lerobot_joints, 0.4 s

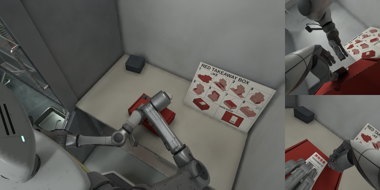R joints 39 31 -50 109 23 -85 63, 635 -89 933, -6 7 -100, 100 6 -6, 0, tips 17 44 134, 25 55 135, 7 54 135, -11 55 131. L joints 10 11 -56 89 -86 -51 100, 566 -39 915, 84 -10 -53, -52 6 -85, 32, tips 14 -25 134, 25 -74 135, 7 -74 135, -12 -74 132. Torso joints 810. Base. Camera 119 -300 1827, 48 32 -82, 53 -85 -2
{"right_j1.pos": 39.0, "right_j2.pos": 30.8, "right_j3.pos": -50.3, "right_j4.pos": 108.9, "right_j5.pos": 22.7, "right_j6.pos": -84.8, "right_j7.pos": 63.0, "right_grip.pos": 0, "right_thumb_x.pos": 17.5, "right_thumb_y.pos": 44.0, "right_thumb_z.pos": 133.8, "right_index_x.pos": 25.3, "right_index_y.pos": 54.8, "right_index_z.pos": 135.2, "right_middle_x.pos": 6.6, "right_middle_y.pos": 53.9, "right_middle_z.pos": 135.0, "right_ring_x.pos": -10.9, "right_ring_y.pos": 54.9, "right_ring_z.pos": 131.1, "left_j1.pos": 10.3, "left_j2.pos": 11.2, "left_j3.pos": -55.7, "left_j4.pos": 89.0, "left_j5.pos": -86.0, "left_j6.pos": -51.1, "left_j7.pos": 100.4, "left_grip.pos": 31, "left_thumb_x.pos": 14.5, "left_thumb_y.pos": -25.4, "left_thumb_z.pos": 133.7, "left_index_x.pos": 25.0, "left_index_y.pos": -73.9, "left_index_z.pos": 135.4, "left_middle_x.pos": 7.0, "left_middle_y.pos": -73.6, "left_middle_z.pos": 135.4, "left_ring_x.pos": -11.8, "left_ring_y.pos": -73.6, "left_ring_z.pos": 131.6, "t1.pos": 809.8, "forward.pos": 0.0, "left.pos": 0.0, "turn_left.pos": 0.0}

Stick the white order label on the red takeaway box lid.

{"right_j1.pos": 39.3, "right_j2.pos": 25.6, "right_j3.pos": -54.8, "right_j4.pos": 101.6, "right_j5.pos": 18.0, "right_j6.pos": -80.8, "right_j7.pos": 65.2, "right_grip.pos": 0, "right_thumb_x.pos": 17.7, "right_thumb_y.pos": 47.4, "right_thumb_z.pos": 133.1, "right_index_x.pos": 24.9, "right_index_y.pos": 52.8, "right_index_z.pos": 134.3, "right_middle_x.pos": 6.3, "right_middle_y.pos": 53.7, "right_middle_z.pos": 134.5, "right_ring_x.pos": -10.9, "right_ring_y.pos": 55.4, "right_ring_z.pos": 131.1, "left_j1.pos": 10.2, "left_j2.pos": 11.3, "left_j3.pos": -55.7, "left_j4.pos": 89.0, "left_j5.pos": -86.0, "left_j6.pos": -51.1, "left_j7.pos": 100.4, "left_grip.pos": 29, "left_thumb_x.pos": 14.5, "left_thumb_y.pos": -27.3, "left_thumb_z.pos": 134.2, "left_index_x.pos": 25.0, "left_index_y.pos": -73.7, "left_index_z.pos": 136.1, "left_middle_x.pos": 7.0, "left_middle_y.pos": -73.8, "left_middle_z.pos": 135.5, "left_ring_x.pos": -11.8, "left_ring_y.pos": -73.8, "left_ring_z.pos": 131.6, "t1.pos": 810.4, "forward.pos": 0.0, "left.pos": 0.1, "turn_left.pos": 0.0}
